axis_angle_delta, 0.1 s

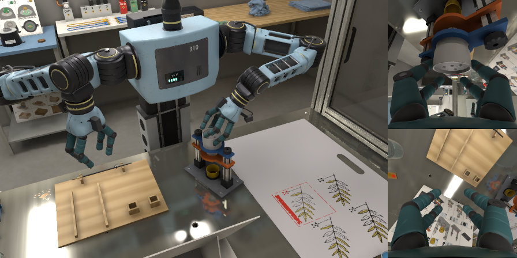R 338 -378 304, 0 0 -100, -40 92 0, 41, tips 19 -28 131, 19 29 131, -19 29 131, -19 -28 131. L 293 -12 202, -21 -62 -76, 95 -32 0, 61, tips 19 38 131, 19 -39 131, -19 -24 130, -19 23 129. Base. Camera 998 -445 794, -72 39 -57, 49 87 -4

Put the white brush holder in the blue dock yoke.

right position: 0.0 0.0 0.0; gripper: 4.0; thumb: 0.0 0.0 0.0; index: 0.0 0.0 0.0; middle: 0.0 0.0 0.0; ring: 0.0 -0.1 0.0
left position: 0.0 0.0 -0.2; rotation: 0.84 -0.43 0.34 0.2; gripper: 4.6; thumb: 0.0 -1.0 -0.1; index: 0.0 1.6 -0.2; middle: 0.0 0.0 0.0; ring: 0.0 0.0 0.0
base: 0.0 0.0 0.0
